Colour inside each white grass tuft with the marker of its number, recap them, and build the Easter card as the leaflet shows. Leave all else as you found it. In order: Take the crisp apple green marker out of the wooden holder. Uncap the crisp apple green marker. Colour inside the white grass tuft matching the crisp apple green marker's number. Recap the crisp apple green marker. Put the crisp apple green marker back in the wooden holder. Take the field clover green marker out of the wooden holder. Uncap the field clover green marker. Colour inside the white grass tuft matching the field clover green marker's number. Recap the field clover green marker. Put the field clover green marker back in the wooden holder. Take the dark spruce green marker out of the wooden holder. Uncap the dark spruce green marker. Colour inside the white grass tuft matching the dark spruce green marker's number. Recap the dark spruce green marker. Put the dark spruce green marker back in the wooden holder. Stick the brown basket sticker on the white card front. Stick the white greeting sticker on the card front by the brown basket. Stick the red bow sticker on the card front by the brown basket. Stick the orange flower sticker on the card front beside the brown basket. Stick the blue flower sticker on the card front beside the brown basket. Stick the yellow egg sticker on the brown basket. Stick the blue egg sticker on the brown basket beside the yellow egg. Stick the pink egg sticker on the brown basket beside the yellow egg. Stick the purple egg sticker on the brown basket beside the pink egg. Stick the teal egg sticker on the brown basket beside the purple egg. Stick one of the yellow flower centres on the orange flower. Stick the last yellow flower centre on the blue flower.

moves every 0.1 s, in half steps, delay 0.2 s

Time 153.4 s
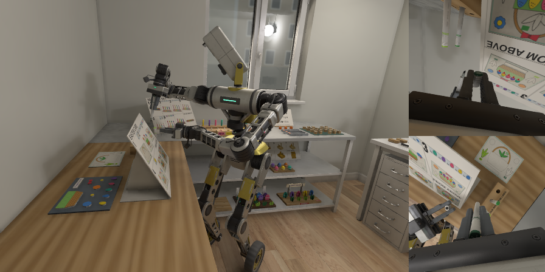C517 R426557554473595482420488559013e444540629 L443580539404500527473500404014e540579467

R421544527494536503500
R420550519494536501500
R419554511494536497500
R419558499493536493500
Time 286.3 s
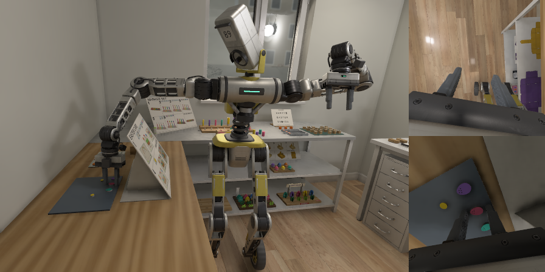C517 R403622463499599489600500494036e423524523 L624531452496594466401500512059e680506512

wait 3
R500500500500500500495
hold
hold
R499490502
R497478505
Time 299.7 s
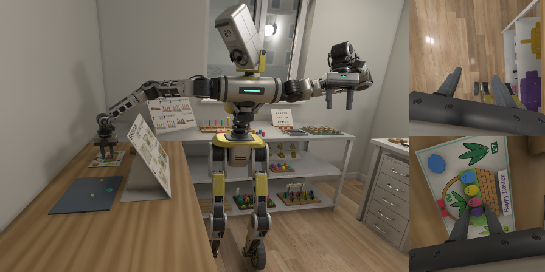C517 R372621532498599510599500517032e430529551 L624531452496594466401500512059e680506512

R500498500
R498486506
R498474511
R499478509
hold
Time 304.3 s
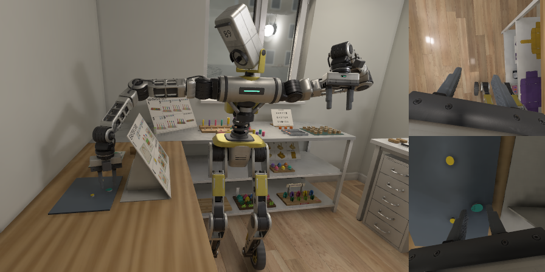C517 R404618452500600500591500542036e424525510 L624531452496594466401500512059e680506512

R500504500
R500510500
R502516501
R500516500
R500512500
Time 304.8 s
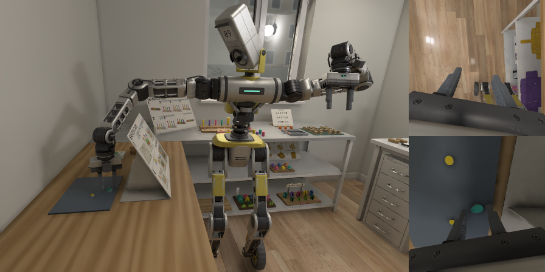C517 R405620452500600500591500542036e424526509 L624531452496594466401500512059e680506512

R500508500
hold
R500502500
R500500500500500500485
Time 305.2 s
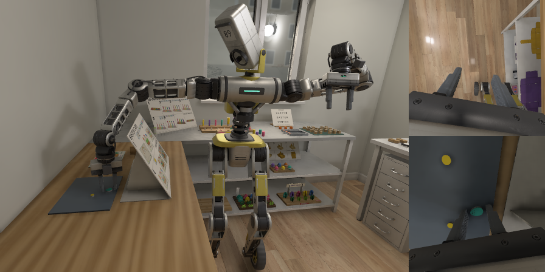C517 R404622452500600500591500542036e424526508 L624531452496594466401500512059e680506512

hold
hold
R500500500500500500495
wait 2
R500492500
R500484500
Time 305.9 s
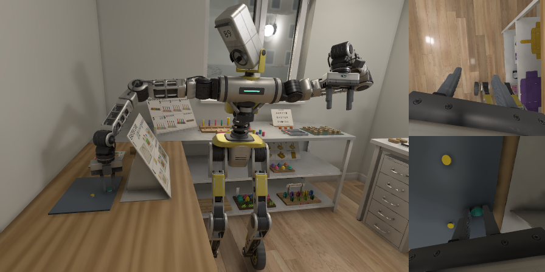C517 R404622452500600500591500542024e424526508 L624531452496594466401500512059e680506512

R500470500
R500462500
R500464500
R500474500
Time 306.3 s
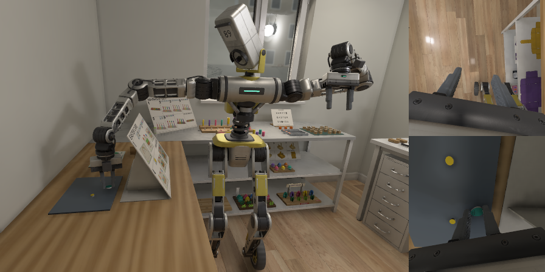C517 R404617452500600500591500542024e424525512 L624531452496594466401500512059e680506512

R500488500
R500496500
hold
hold
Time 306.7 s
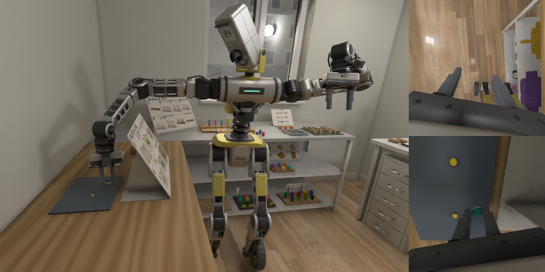C517 R404613452500600500591500542024e423524513 L624531452496594466401500512059e680506512

B500500499
B500500489
B500500472
R498502503 L498500499 B500500455
B500500446
L498500499 B500500445
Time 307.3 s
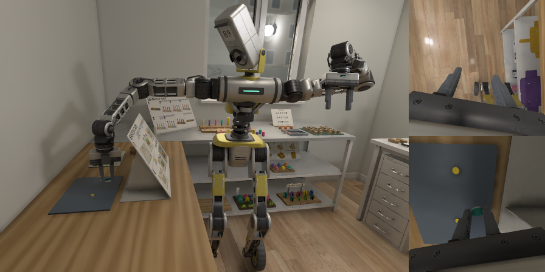C517 R400613460500600500593500537024e422524523 L619531448494594466402500518059e677506502

R500500500500502500500 B500500454
B500500470
R501498498500500500500 L502500501
R501498496 L504500501
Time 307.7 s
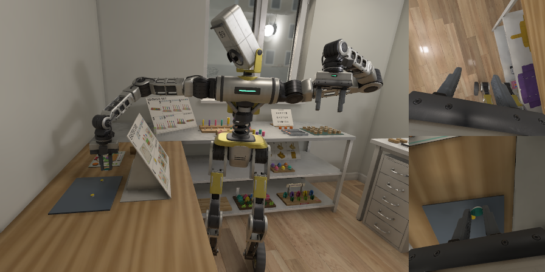C517 R390613484500600500598500521024e421524541 L605531439489594468405500532059e671505485

hold
hold
hold
R492502514502500494500
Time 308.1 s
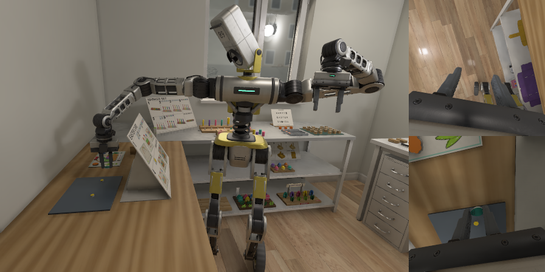C517 R390613485500600500598500521024e421524541 L605531439489594468406500533059e672506485

R485504531504500489500
R474508554505502483500
R464508574506502481500
R457506586502502484500
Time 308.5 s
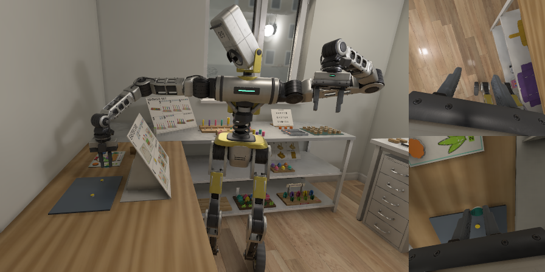C517 R388614490506600502598494521024e421525541 L605531439489594468406500533059e672506485

R455504590501502492500
R457502595499502504500
R460502594497502514500
R468506584496502520500
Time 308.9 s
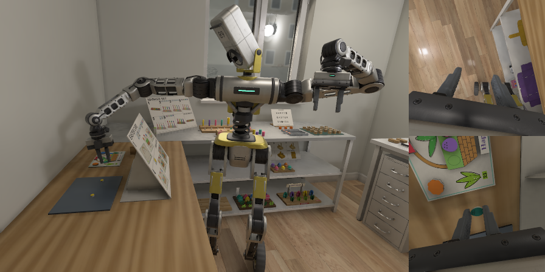C517 R379615508515599503597485519024e422524544 L604531439489594468406500533059e672506485

R480510565496502520500
R490512541497502514500
R496510520
R500506506501500503500
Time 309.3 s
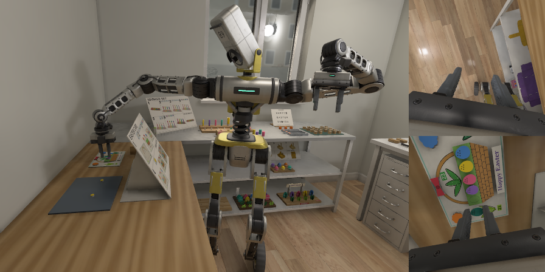C517 R373616525502600500598498518024e424521554 L605531439489594468406500533059e672506485

hold
hold
R500506500
R500510500
